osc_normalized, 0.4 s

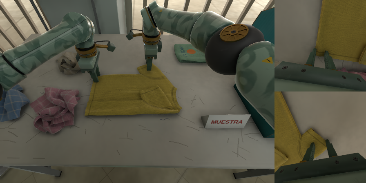R 682 -54 15, 0 -1 -100, 100 0 0, 36. L 604 175 15, 1 0 -100, -100 1 -1, 27. Base. Head 0 52. Camera 212 0 412, 62 0 -79, 0 -100 0

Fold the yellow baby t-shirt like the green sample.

[0.004, 0.000, -0.008, 0.000, 0.000, 0.000, 0.37, -0.001, -0.001, -0.018, 0.000, 0.000, 0.000, 0.51, 0.000, 0.000, 0.000, 0.000, 0.000]
